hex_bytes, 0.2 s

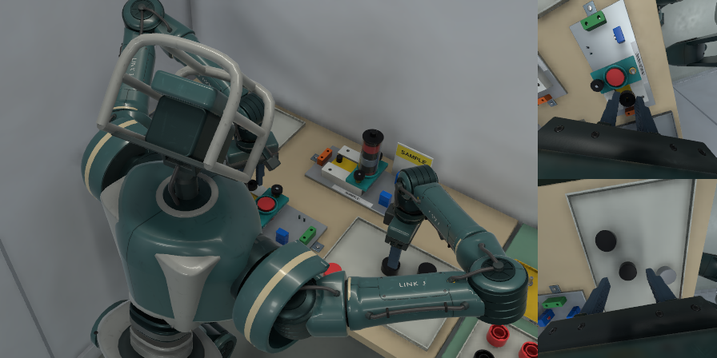R 289 1112 853, -1 100 -1, -50 -1 -86, 63. L -29 1066 1009, 0 100 2, -94 1 -33, 26. Base. Camera 1192, 1 72 69, 100 -1 0

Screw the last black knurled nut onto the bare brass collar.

8008008008008008006D392681C8BB7F0813863D4F800800800
